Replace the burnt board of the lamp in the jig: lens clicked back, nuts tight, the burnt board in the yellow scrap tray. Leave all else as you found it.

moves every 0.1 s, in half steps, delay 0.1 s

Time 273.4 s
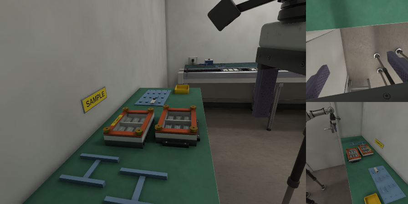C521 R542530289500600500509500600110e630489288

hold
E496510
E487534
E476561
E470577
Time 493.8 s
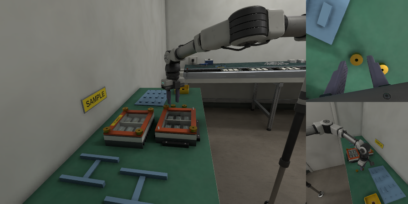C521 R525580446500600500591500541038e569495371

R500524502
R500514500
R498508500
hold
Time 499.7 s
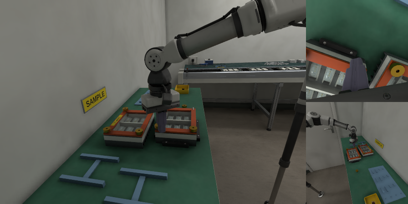C521 R506572364500600500408500462000e587483337

R478500503
R471500508
R473500508
R475498521
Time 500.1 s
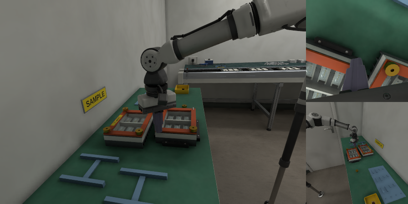C521 R503572364500600500408500462000e585485339

R475498542
R485498552
R498498545e490494517
R518498534e504486499
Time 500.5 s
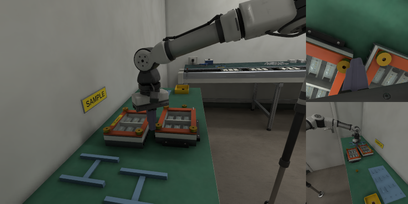C521 R498572370500600500408500462000e581487344

R542498527e516476484
R548500514
R540500501
R530502482
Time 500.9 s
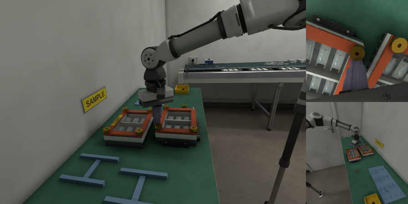C521 R504572376499600500407499462000e583483343

R525502458
R515502448
R502502453
R481500464
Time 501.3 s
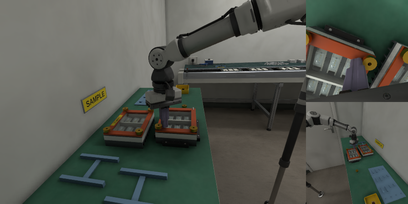C521 R509572371500600501407500462000e588482337

R456500471e482512518
R448500487
R458500501
R469500522
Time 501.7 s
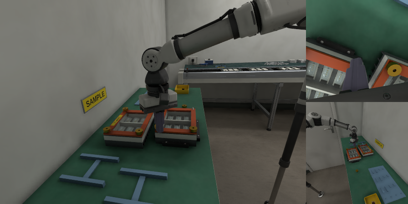C521 R503572364501600500408501462000e585484339

R474500546
R485500554
R500500544
R520500532
